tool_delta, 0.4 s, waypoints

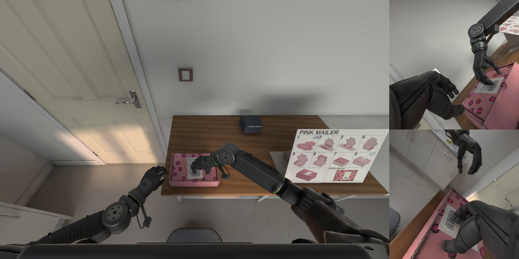R 32 620 262, -3 100 0, -100 -3 9, 45, tips 13 10 104, 18 68 105, 3 68 105, -11 69 102, -23 71 91. L -130 548 211, 31 79 54, -39 62 -68, 23, tips 13 -21 105, 18 -57 106, 3 -57 105, -10 -57 102, -23 -58 92. Base. Head 0 49. Camera 1569, 0 75 66, 100 0 0

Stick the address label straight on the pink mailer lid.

R500501496500500500500t499501500i500500500m500500500r500501500l500500500 L499500501500500500501t500500500i499500500m500499500r500500500l500500500 B500500500
